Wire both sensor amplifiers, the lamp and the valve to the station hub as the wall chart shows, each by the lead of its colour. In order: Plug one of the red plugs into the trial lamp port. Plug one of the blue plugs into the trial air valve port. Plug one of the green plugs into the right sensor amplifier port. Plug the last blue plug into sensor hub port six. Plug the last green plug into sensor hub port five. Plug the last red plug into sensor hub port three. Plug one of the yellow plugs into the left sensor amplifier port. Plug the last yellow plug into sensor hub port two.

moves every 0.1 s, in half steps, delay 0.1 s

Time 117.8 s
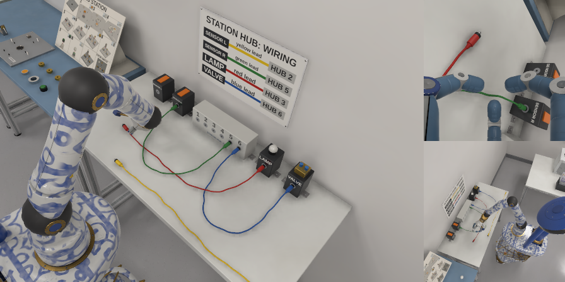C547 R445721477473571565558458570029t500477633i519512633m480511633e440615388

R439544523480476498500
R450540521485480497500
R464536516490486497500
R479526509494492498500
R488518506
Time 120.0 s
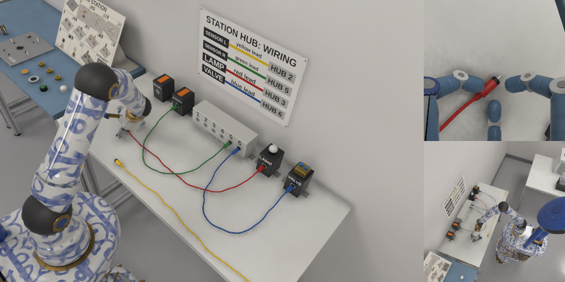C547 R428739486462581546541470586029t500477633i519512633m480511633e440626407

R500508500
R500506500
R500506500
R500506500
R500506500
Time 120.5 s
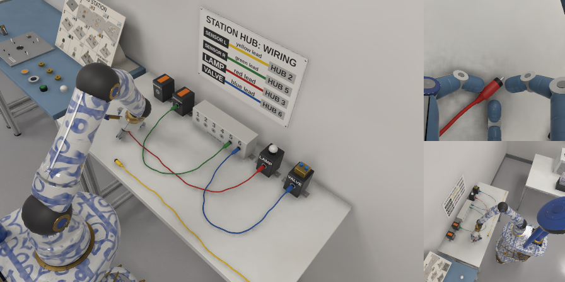C547 R428741486463581545541471586029t500477633i519512633m480511633e441627408

R500500500
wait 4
Rt500499501
hold
hold
Rt500499500
hold
hold
R498502499t500504500i497497500m504498500
R498506499502502501500t500505500i496497500
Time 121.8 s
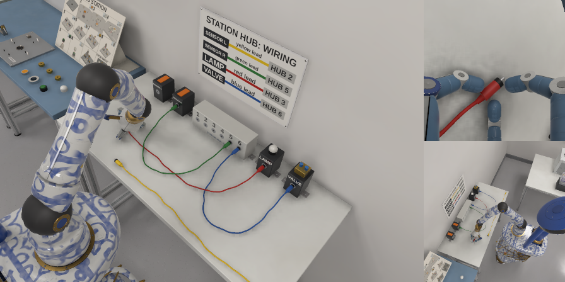C547 R428741486463581545541471587029t500478632i519512633m480511633e441627408

R498506499i496497500m505497500
R500506500t500504501i495497500m505497500
R500506503i495497500m505497500
Rt500503501i495497500m505497500
Rt500499500i495497499m500500499
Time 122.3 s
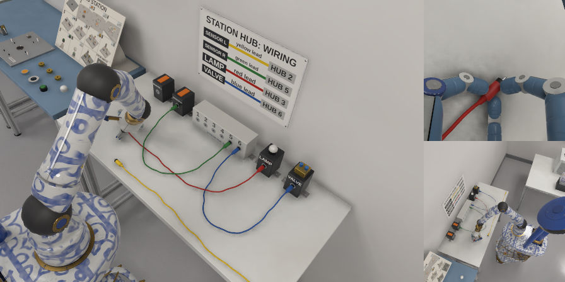C547 R427741486463581545542471586016t500484632i514508633m486508633e441627408

Rt500502498i495498497m504497497
R500506503t500503498i495497496m505497496
hold
R502498501i496498498
R500490503t500503498m505496496
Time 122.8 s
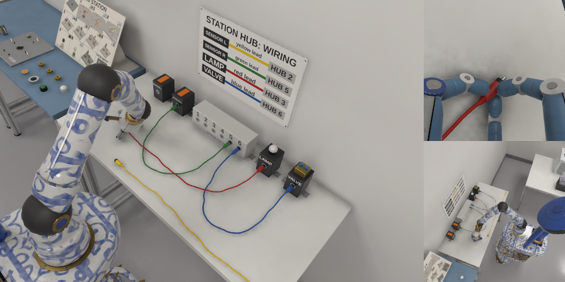C547 R427741486463581546542471586012t500485632i511506631m488508632e441627408

R500482503t500504498i498499500m505495496
R500476500t500505497i498499500m506494495
R500472500t500506497m507493495
R500472500t500507496i497498499m508492494
R500480500m508492493
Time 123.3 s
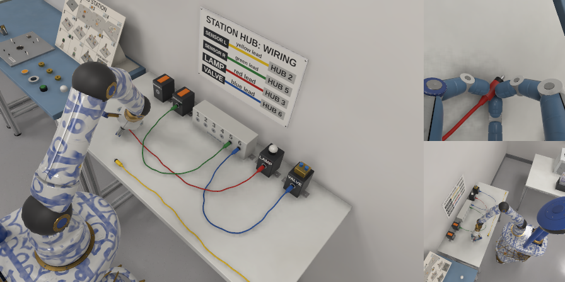C547 R427737486463581546542470586010t500485632i509505631m489508632e439624406

Rt500508495i496498498m509491492
hold
Rt500509494i496498498m510490491
Rt500510493m511489490
R503494500502500501500i496498498m511488489
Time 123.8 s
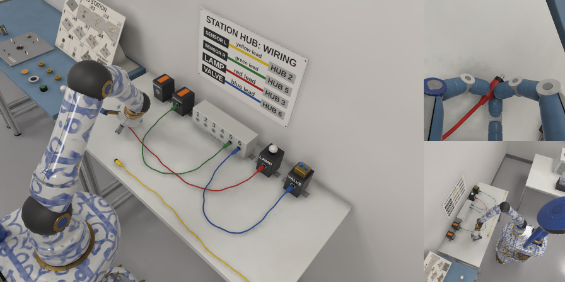C547 R427734486463581546542470586008t500485633i507504630m489508633e437623405

R507488497505504503500t500511492m512487488
R516482494510508507500i495497498m512487487
R527480490515514510500t500512491m513486486
R539478486516522512500
R548480485516528512500t500513490i495497498m514485485
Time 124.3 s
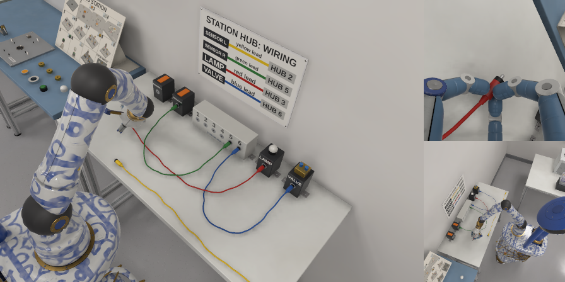C547 R432731485462575555550466580008t500485633i506503629m489508633e441622401

R553480484517530510500t500514489i494497498m514484484
R556482483519532508500
R556482481519532508500
R556484481517534507500t500514488i496498498m515484482
R557488482517534504500i496498499
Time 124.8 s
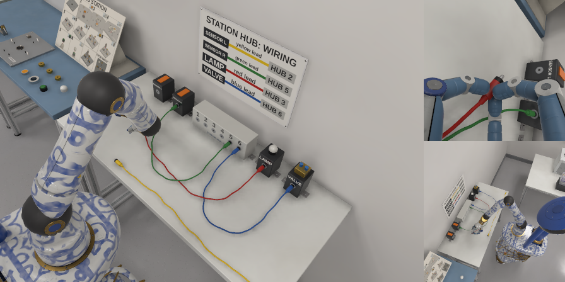C547 R446725481475562575573461556008t500485633i506503629m488508633e447620391

R560490481515536503500t500515488
R563492481512536501500i497498500
R563496481510538500500t500516486i495497498m517482479
R562498483510538500500t500518484i493496497m519481476
R562500483508538499500t500519483i492495496m520481474
